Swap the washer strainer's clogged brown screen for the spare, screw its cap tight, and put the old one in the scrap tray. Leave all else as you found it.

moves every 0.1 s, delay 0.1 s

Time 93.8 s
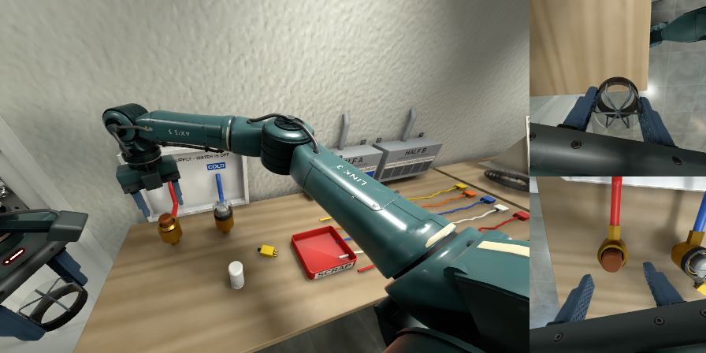C532 R432580336500600500584500554066e506531323 L424575279500600500497500400053e369536230 E473532

hold
hold
R497505500
R494511500500500500486
R495518499
R497522500
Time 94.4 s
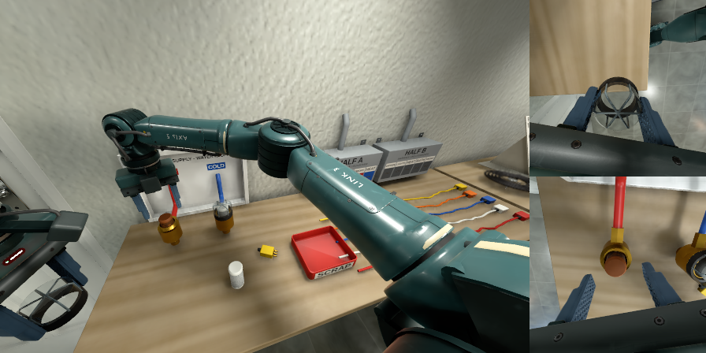C532 R430583336500600500584500554059e505532323 L424575279500600500497500400053e369536230 E473532

R499520500
R499515500
R500509500
R500503500
hold
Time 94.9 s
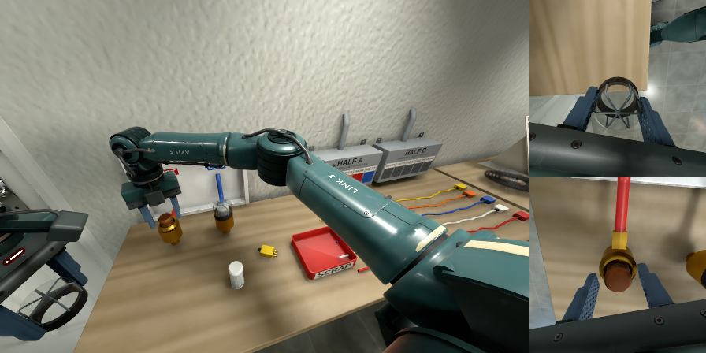C532 R430591336500600500584500554052e504537323 L424575279500600500497500400053e369536230 E473532

R500499500500500500476
hold
hold
hold
hold
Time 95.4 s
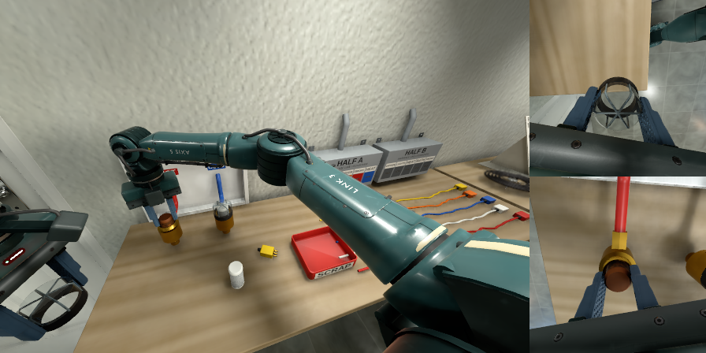C532 R430591336500600500584500554032e504537323 L424575279500600500497500400053e369536230 E473532

hold
R500500500500500500496
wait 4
R500494500
R500487499
R500480499
R500476500
R500473500
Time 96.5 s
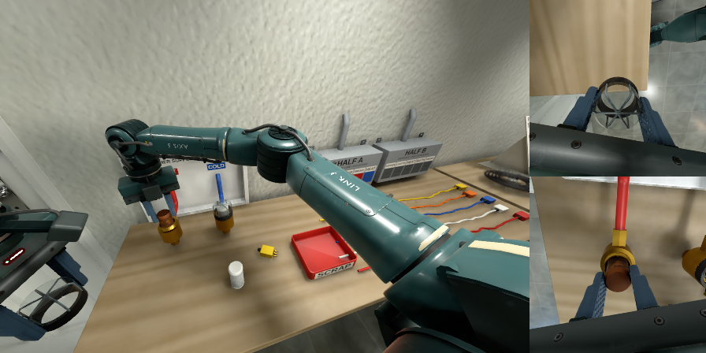C532 R430585335500600500584500554032e504533322 L424575279500600500497500400053e369536230 E473532

R502472499
R515477493
R529485487e533486515
R542493481
R549498477
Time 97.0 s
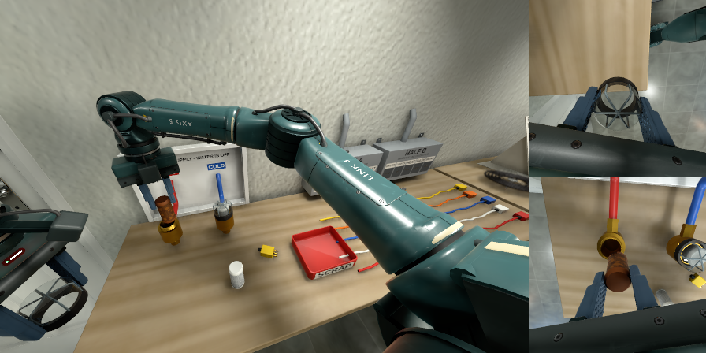C532 R438573331500600500584500554032e516526327 L424575279500600500497500400053e369536230 E473532

R551500476
R552501476500500499500
R552501475
R551501475
R551504476499501500500
